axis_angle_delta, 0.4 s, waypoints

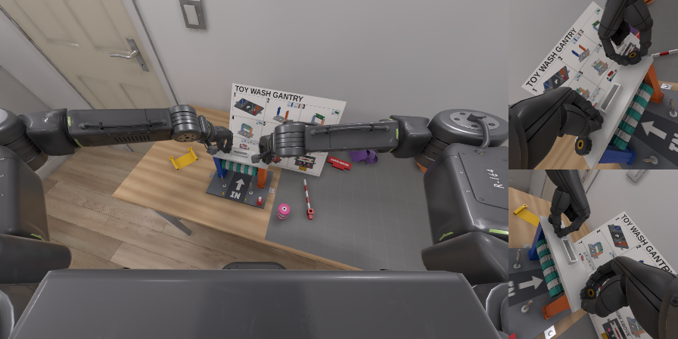R 467 -35 174, 1 1 -100, 96 28 1, 20, tips 12 21 104, 19 54 105, 5 54 105, -9 36 47, -18 35 43. L 502 101 169, 0 1 -100, -78 62 0, 0, tips 12 -36 104, 20 -41 105, 5 -42 105, -8 -36 47, -18 -35 43. Base. Head 0 56. Camera 119 1 623, 55 0 -83, 1 -100 0

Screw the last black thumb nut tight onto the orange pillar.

right position: 0.9 1.5 0.1; rotation: -0.11 0.09 0.99 7.5; gripper: 2.5; thumb: 0.0 -0.3 0.0; index: 0.0 0.4 0.0; middle: 0.0 0.4 0.0; ring: 0.0 -0.1 0.0; little: 0.0 0.0 0.0
left position: 0.2 0.0 -1.0; rotation: 0.50 0.83 0.26 0.1; thumb: 0.2 -1.2 -0.4; index: -0.1 0.3 -0.1; middle: 0.0 0.5 -0.2; ring: 0.0 0.0 0.0; little: 0.0 0.0 0.0
base: 0.0 0.0 0.0
